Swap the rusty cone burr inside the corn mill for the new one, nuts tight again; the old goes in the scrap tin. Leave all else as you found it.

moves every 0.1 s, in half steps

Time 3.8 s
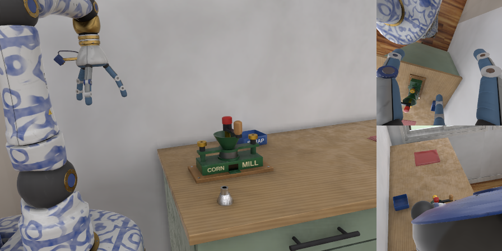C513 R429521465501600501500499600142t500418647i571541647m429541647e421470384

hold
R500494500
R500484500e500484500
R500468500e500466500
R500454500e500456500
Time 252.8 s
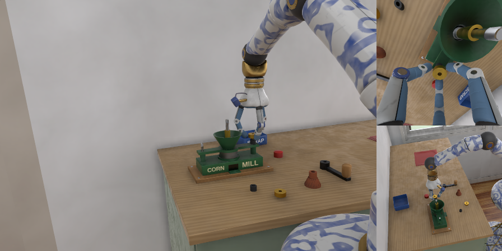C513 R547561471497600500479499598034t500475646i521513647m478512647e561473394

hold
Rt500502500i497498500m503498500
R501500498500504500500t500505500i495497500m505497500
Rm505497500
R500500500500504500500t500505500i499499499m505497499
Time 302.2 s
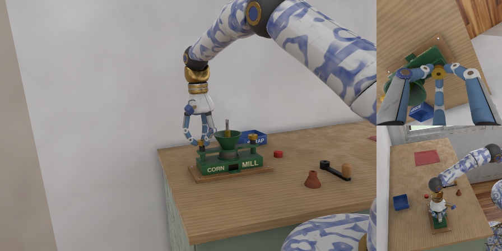C513 R505561462500600501443500582022t500480646i517509646m484509646e540479390

R500504500500602500500
R498504499500564500500
R498504499500524500500
hold
hold
Rt500510495i489493494m510491494
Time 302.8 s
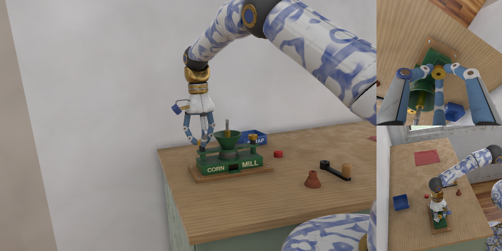C513 R505561462501600501479499598022t500480646i517509646m484509646e538480389

R498504499498488499500t500504498i496497498m504497498
R499502497498446499500t500499500i501500500m500501500
R499498497500402500500t500499500i501500500m499501500e509498504
R499498497500380500500t500498500i502500500m499501500
R499496497500376500500t500498500i502500500m499501500
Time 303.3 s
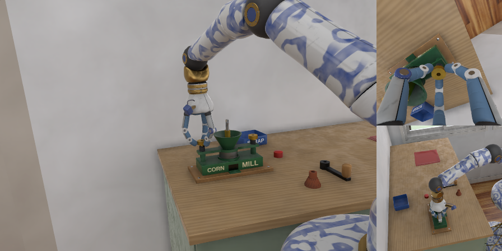C513 R505561462501600501429500570027t500477646i518510647m481511647e540479390

R500496500500378500500t500497500i503501500m498501500
R500498500498378499500m499501499
R500498500498378499500t500499500i502501500m498502499
R500498500498378499500i502501500
R502498501500378500500i501501500
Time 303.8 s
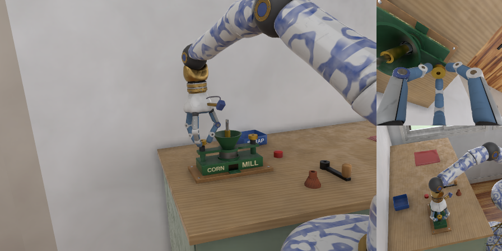C513 R505560461502600501406502467033t500475646i521512647m479512646e545480393

R502500501498378499500m499500501
R500500500498378499500
R500502500498378499500
R501504498498378499500
R503504499498386499500
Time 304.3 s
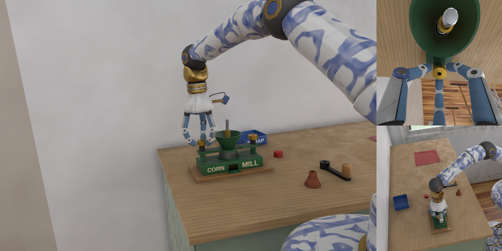C513 R505561462503600501488501401034t500475646i522512647m478513647e550481396

R500502500500426500500
R500500500500472500500
hold
hold
Rt500502501i498499500m503498500
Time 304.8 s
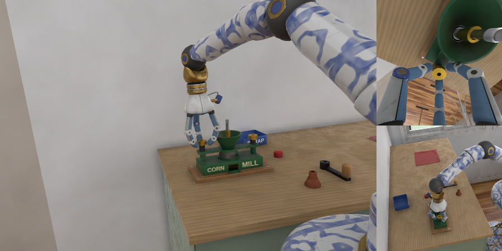C513 R505561462503600501521501402034t500475646i522512647m478513647e551481397

R500498500500504500500t500504501i496498500m505497500
Rt500505500i496498500m505497500
R500500500500504500500t500506500i496498500m505497500
Rt500501499i496498500m501500499
R500500500500512500500t500503499i497498499m505498498
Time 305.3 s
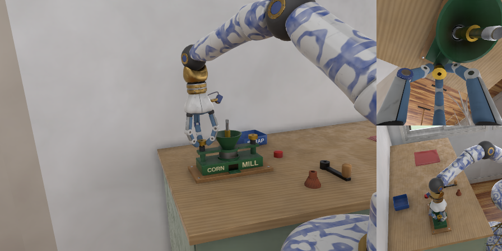C513 R505561462503600501518501402026t500478647i518510647m482510647e551481397

R500500500502552501500t500508496i491495495m511494494
R500500500502594501500t500511495i488494493m513492493
R500500500502616501500t500511495i487494493m513491493
R500500500503620499500t500512495i486493493m514491493
R501500498503622499500t500512495i484492492m515490492
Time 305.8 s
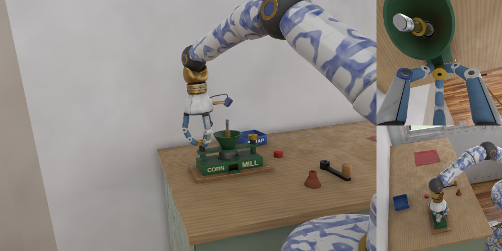C513 R505561462503600501434503425023t500480646i518509646m484510646e548480395

R501500498502622501500t500513494m516489491e474494484
R501500498502622501500
R500500500503620499500i484492492
R500500500503620499500
R500500500503622499500
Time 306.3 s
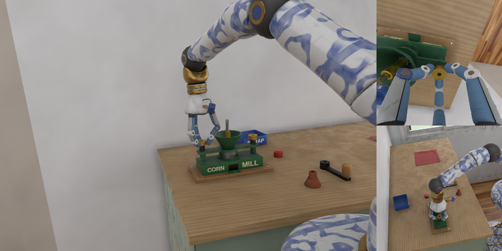C513 R505561462503600501403503525023t500480646i517509646m483509646e542480392

R500500500503622499500
R500502500504620500500
R500502500504620502500
R500502500502614501500
R498502499502572501500
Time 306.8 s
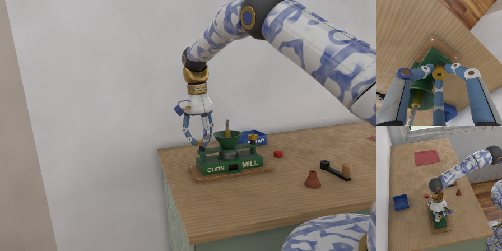C513 R505561462502600501473500596023t500480646i517510646m483509646e537480389

R498500499501528498500
hold
hold
R500500500500498500500t500510496i489493494m513494494
R500500500500488500500t500503498i496497498m505498498
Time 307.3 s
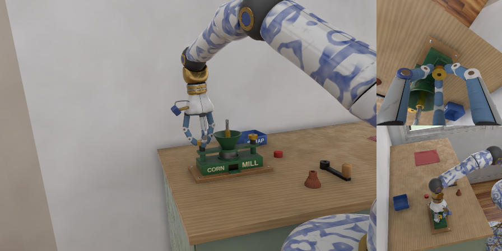C513 R505561462503600501477500597023t500480646i517510646m483509646e536480389

R500498500500448500500t500499500i501500500m499500500
R500496500498404499500t500499500i501500500m499501500
R500494500497382501500t500498500i502501500m499501500
R500494500496378500500t500498500i502501500m499502500
R502496501496378498500t500497500i503501500
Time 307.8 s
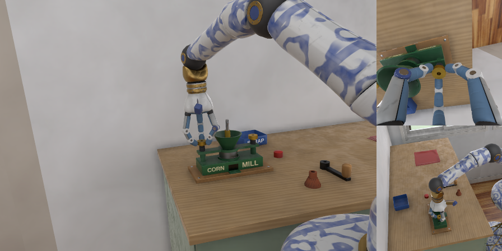C513 R505560462503600501409502542029t500477646i519512646m480510647e541480391

R500500500498378499500i502500500
R500500500498378499500m498502500
R501498498496378498500i501500500
R500498500496378498500i501501500
R500500500496378498500
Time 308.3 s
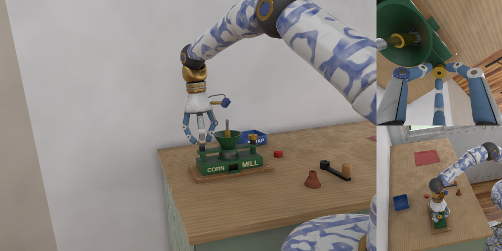C513 R505560462504600502422504437033t500475646i521512646m478512647e546480394

R500502500496380498500t500499500
R501502498496378500500e512502508
R502504501496378500500
R500504500496386498500
R500502500498428499500
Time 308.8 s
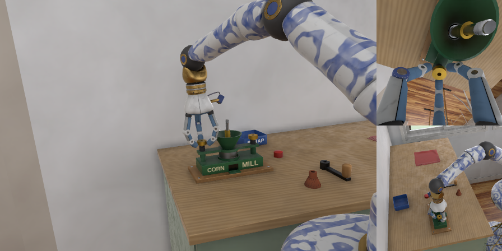C513 R505561462504600502516501401035t500474646i521513646m478512647e549481396

R500500500500472500500
hold
hold
R500500500500502500500t500502500i499499500m503499499
R500500500500504500500t500504500i497498500m505498499
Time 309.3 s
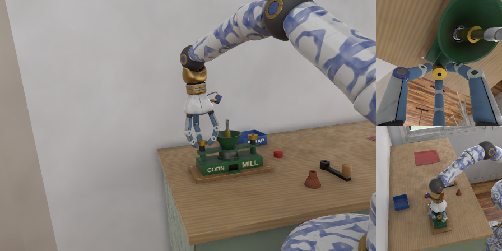C513 R505561462504600502521501402033t500475646i521512646m479512647e550481397

R500500500500504500500m505498500
R500500500500504500500t500504500i497498500m504498500
R500498500500504500500t500504500i497498500m504498500
R500498500500512500500t500500501i501500500m501500500
R500500500502550501500t500504498i494497497m507496497
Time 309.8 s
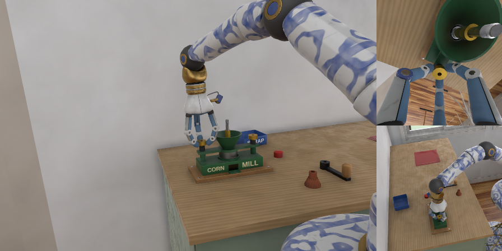C513 R505561462504600502511501401027t500479647i519511647m482511647e550481397

R501500498504594502500t500509495i488493494m513492493
R501500498504616500500t500512494i483492492m516489491
R500500500504620500500
R500498500504622500500i485494493
R500498500504622502500
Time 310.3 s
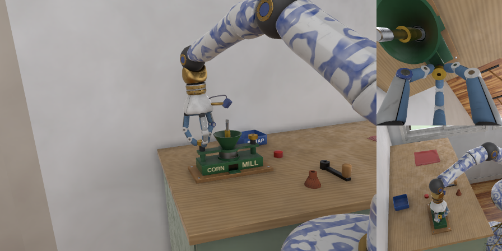C513 R505561462504600502419504441023t500480646i518508645m484510646e545480394

R500500500504622502500
R500500500504622500500
R500500500504620500500
R500500500504620500500
R500500500504622500500
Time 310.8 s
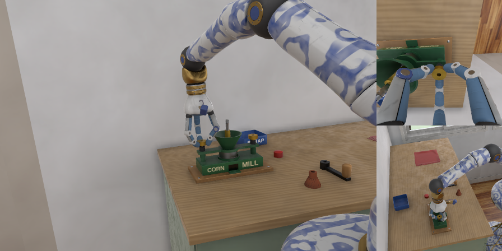C513 R505561462504600502411503546023t500480646i518508645m484510646e541480391

R500500500504622500500
R500500500504622500500
R502500501504612500500
R500500500502572501500i485496493m516490491
R500500500502528501500
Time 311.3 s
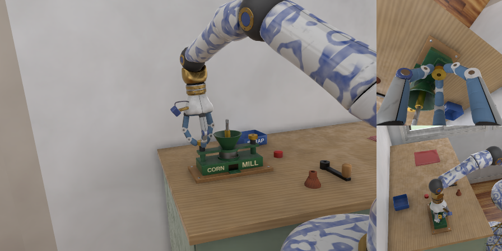C513 R505561462504600501478500598023t500480646i517509645m483510646e536481389

Rt500509496i488497495m514491492
Rt500507497i490498497m511493494
Rt500505498i493498498m509494496
Rt500502499i497499499m503498498
R500500500500490500500t500499500i500500499m500501500
R502496501498448499500t500499500i501500500m499501500
